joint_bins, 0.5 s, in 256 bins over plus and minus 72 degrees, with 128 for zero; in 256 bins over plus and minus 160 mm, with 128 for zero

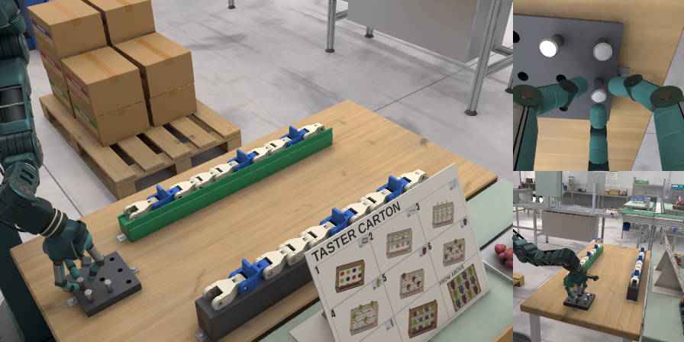R joints 106 61 46 40 -98 108, -18 -584 56, 0 0 -100, -90 43 0, 25, tips 0 -21 152, 18 10 153, -18 11 153. Torso joints 588. Base. Camera -152 -1472 921, 46 66 -59, 80 -60 -4

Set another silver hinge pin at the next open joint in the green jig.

128 128 128 128 128 128 0 128 136 128 120 124 128 135 124 128 128 128 128 128
